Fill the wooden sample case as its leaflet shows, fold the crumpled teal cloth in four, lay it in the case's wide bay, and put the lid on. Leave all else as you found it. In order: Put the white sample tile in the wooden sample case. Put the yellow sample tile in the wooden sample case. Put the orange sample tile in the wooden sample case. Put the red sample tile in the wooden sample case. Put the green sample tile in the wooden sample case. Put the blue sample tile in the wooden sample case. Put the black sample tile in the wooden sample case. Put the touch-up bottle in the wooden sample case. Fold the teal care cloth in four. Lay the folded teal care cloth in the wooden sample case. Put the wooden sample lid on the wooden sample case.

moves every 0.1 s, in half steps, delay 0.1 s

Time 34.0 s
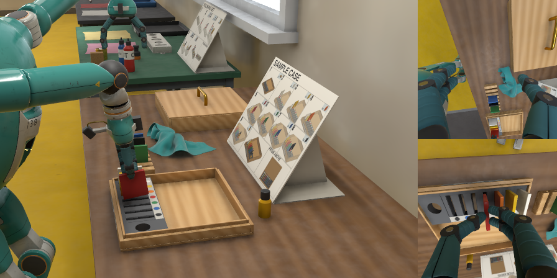C521 R454632540508599515478487597002t500489645i512509646m488509646e391569485 L433590693500600500600500500110t500564646i512437646m488437646e386550748

R496510498
R494506499498500504500
R504510502496500515500
R516518506494500523500
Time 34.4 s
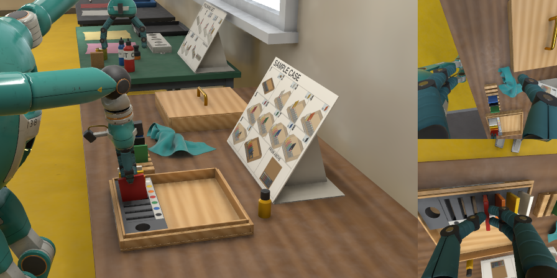C521 R453634540505599514479487597002t500489645i512509646m488509646e391570485 L433589693500600500600500500110t500564646i512437646m488437646e386550748

R516526509495500521500
R507528510498500511500t500512495i500490496m500491497
R502518506t500504499i500497499m500497499
Rt500499500i500501500m500501500
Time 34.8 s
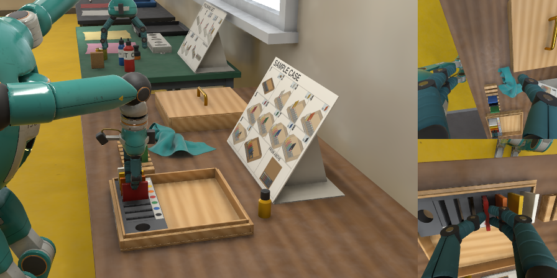C521 R456639541493599512481486597003t500490645i512509647m488510646e400576490 L433590693500600500600500500110t500564646i512437646m488437646e386550748

Rt500498500i500502500m500502500
Rt500497500i500503500m500503500
hold
hold
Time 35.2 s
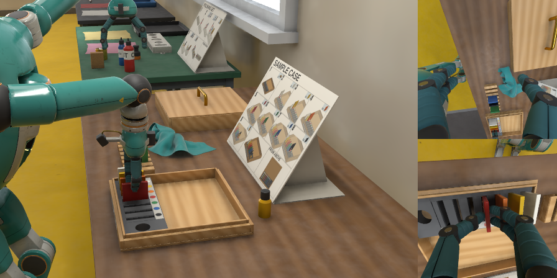C521 R456640541493599512481487597008t500487645i512512647m488512646e400576490 L433590693500600500600500500110t500564646i512437646m488437646e386550748

hold
hold
hold
R501468504
R500442514
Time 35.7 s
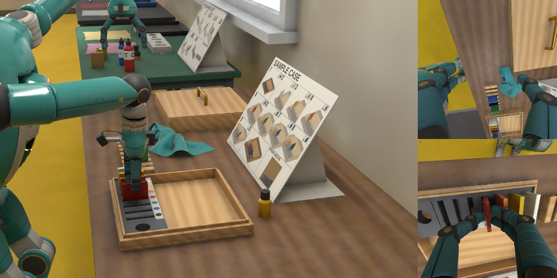C521 R455639541493599512481487597010t500486645i512513647m488513646e400576490 L433590693500600500600500500110t500564646i512437646m488437646e386550748

R497450548497498499500i500502500
R490476584496498498500t500499500e545498530
R490488602496498498500m500501500
R490490606497500495500
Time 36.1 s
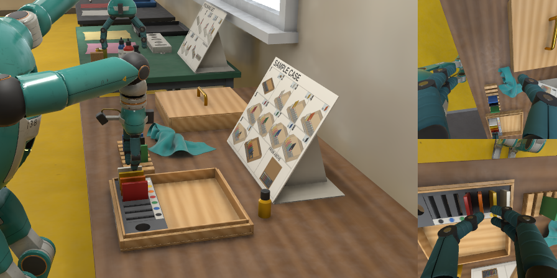C521 R454630554494599510480489597011t500485645i512514647m488513646e405574493 L433590693500600500600500500110t500564646i512437646m488437646e386550748

R490490609497500495500
R489492607496498498500
R489494607496498498500
R489498607497498495500
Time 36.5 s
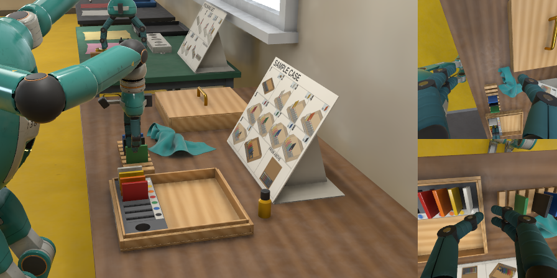C521 R453628577497600507478493597012t500485645i512515647m488514647e419577505 L433589692500600500600500500110t500564646i512437646m488437646e386550748

R491512603e552508579
R492524591
R495520557
R498510521
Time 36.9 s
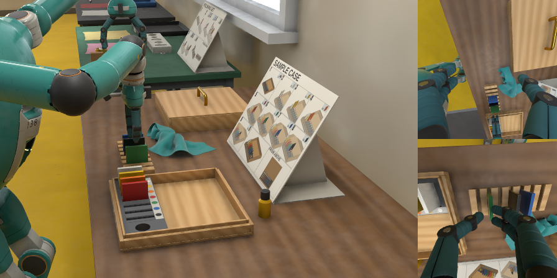C521 R451632597498600505477495597012t500485645i512515647m488514647e430579522 L433590693500600500600500500110t500564646i512437646m488437646e386550748

hold
R500500500
hold
hold
R500512500
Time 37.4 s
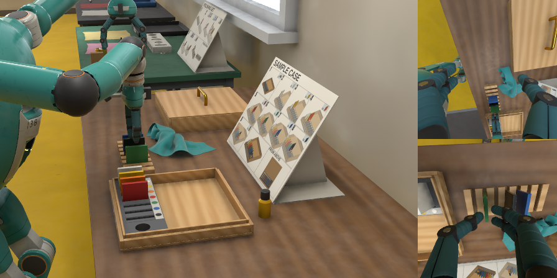C521 R451632599499600506478494597012t500485645i512515647m488514647e431580524 L433590693500600500600500500110t500564646i512437646m488437646e386550748

R499526498
R499526498
R500520500499500498500
R501518502
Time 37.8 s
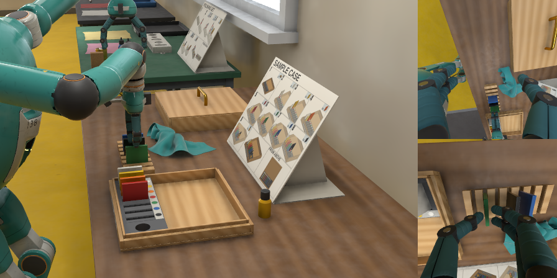C521 R451636598499600505478494597012t500485645i512515647m488514647e431582524 L433590693500600500600500500110t500564646i512437646m488437646e386550748

R500516500
R500510500
hold
hold
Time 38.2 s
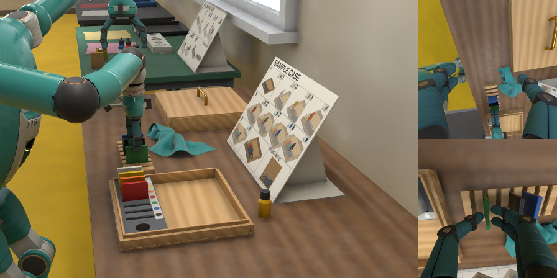C521 R451639599499600505478495597012t500485645i512515647m488514647e431584524 L433590693500600500600500500110t500564646i512437646m488437646e386550748

Rt500504500i500495500m500496500
Ri500494500m500495500
Rt500504500m500495500
Rt500505500i500494499m500495500
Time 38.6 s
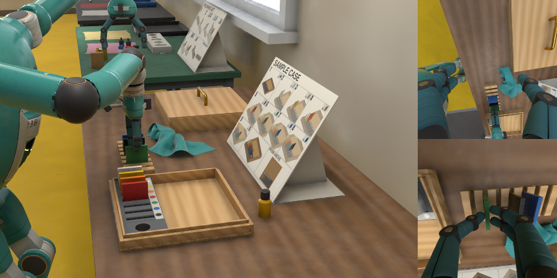C521 R451639599499600505478495597006t500488645i512511647m488511647e431584524 L433590693500600500600500500110t500564646i512437646m488437646e386550748

Rt500501500i500498499m500499500
Rt500507497i500494497m500495498
Rt500513493i500489495m500490495
Rt500517491i500486494m500487494
R500496500i500487494
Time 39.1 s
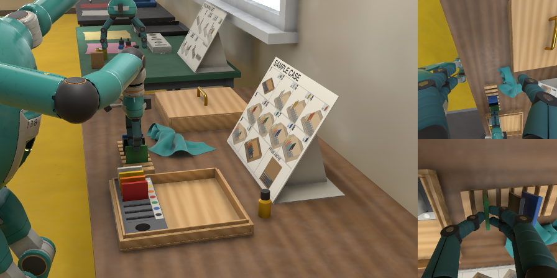C521 R451639599499600505478495597003t500489645i512509647m488510647e431584524 L433590693500600500600500500110t500564646i512437646m488437646e386550748

R500476500i500486494
R502448499m500487494
R501422497
R500408493
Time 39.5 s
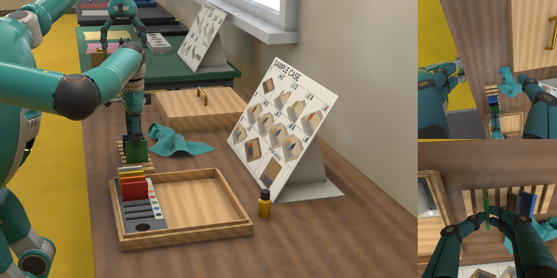C521 R451634599499600505478495597002t500490645i512509647m488509646e431581524 L433590693500600500600500500110t500564646i512437646m488437646e386550748

R502420467
R505442436501498497500
R506470411501498494500e452476424
R506490399502500492500e439484415
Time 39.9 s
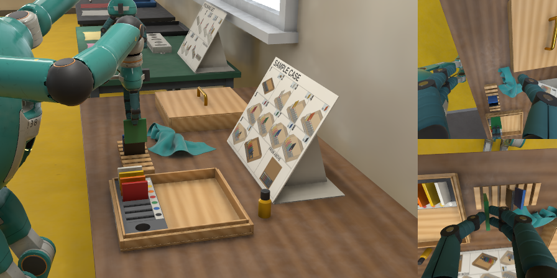C521 R451617592500600505477495597002t500490645i512509647m488509646e428572519 L433590693500600500600500500110t500564646i512437646m488437646e386550748

R506502396e433490417
R507502398501500494500
R507502398502500492500
R506500396500500493500
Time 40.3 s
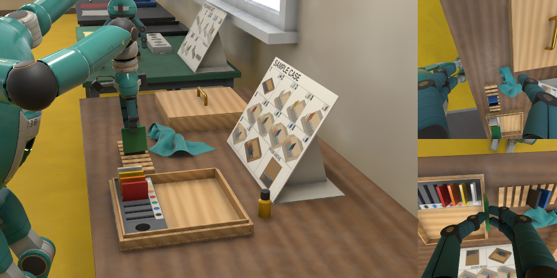C521 R453616570505600507477494597002t500490645i512509647m488509646e414570501 L433590693500600500600500500110t500564646i512437646m488437646e386550748

R506500396500500493500
R507502398502502492500
R507512401500502493500
R505526409501500494500
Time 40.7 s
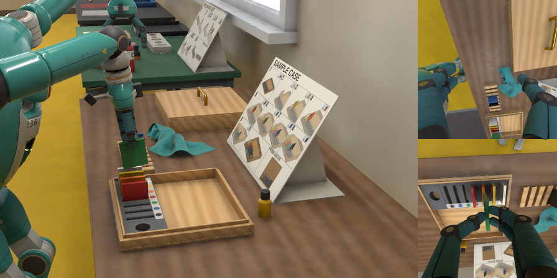C521 R454616547511599508477495597002t500490645i512509647m488509646e397566489 L433590693500600500600500500110t500564646i512437646m488437646e386550748

R504556439
R502576472501500497500
R502558492
R500522500
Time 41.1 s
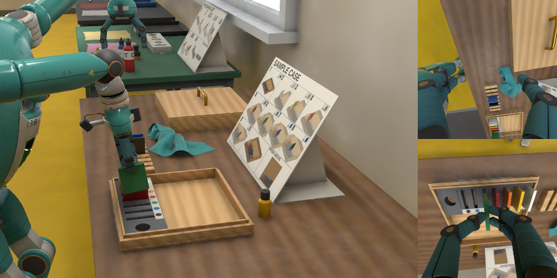C521 R455627534514599509477494597002t500490645i512509647m488509646e387566484 L433590692500600500600500500110t500564646i512437646m488437646e386550748

hold
hold
hold
hold
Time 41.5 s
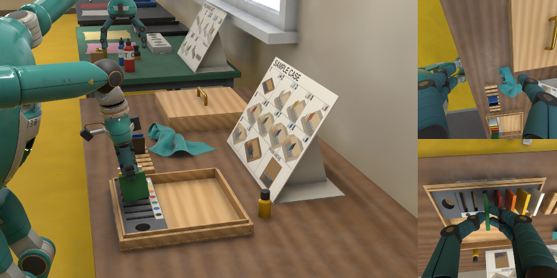C521 R455630534514599509477495597002t500490645i512509647m488509646e387567484 L433589693500600500600500500110t500564646i512437646m488437646e386550748

R502508492512498504500
R504516485526496506500
R503516486519498504500e487494495
R499514496e494494499
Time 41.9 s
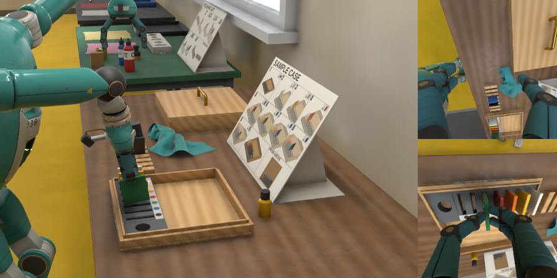C521 R455632532511597520476483596002t500490645i512509647m488509646e385567483 L433590693500600500600500500110t500564646i512437646m488437646e386550748

R496508501501500502500
R496506501499500506500
R506512501496500515500
R515518504494500523500
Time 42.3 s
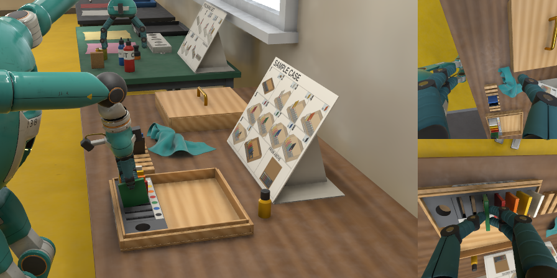C521 R455634532508598520476482595002t500490645i512509647m488509646e385566483 L433590693500600500600500500110t500564646i512437646m488437646e386549748

R514524510495500521500
R506528513498500511500t500512495i500490496m500490496
R501518509t500504499i500497499m500497499
Rt500499500i500501500m500501500
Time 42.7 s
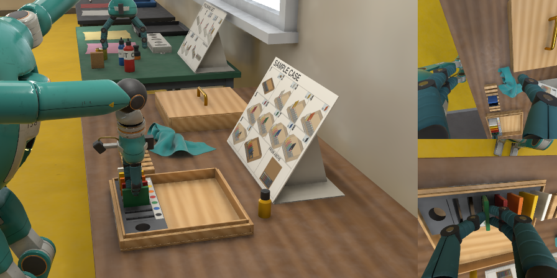C521 R457639534497598518478482596002t500490645i512509647m488510646e394573486 L433590693500600500600500500110t500564646i512437646m488437646e386549748

R500502500498500501500t500498500i500502500m500502500
R500502500t500496500i500503500m500502500
hold
hold
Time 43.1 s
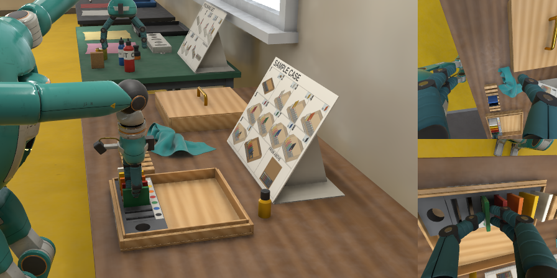C521 R457640534496598517478482596008t500486645i512512647m488512647e395574487 L433590693500600500600500500110t500564646i512437646m488437646e386549748

Ri500502500m500502500
hold
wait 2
R499470503
R498444511
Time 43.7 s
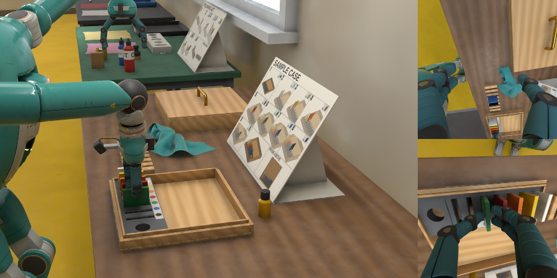C521 R457639534496598517478482596012t500485645i512514647m488514647e395573487 L433590693500600500600500500110t500564646i512437646m488437646e386549748

R495452542
R489478576497500499500t500499500
R488492596494500499500
R487494601
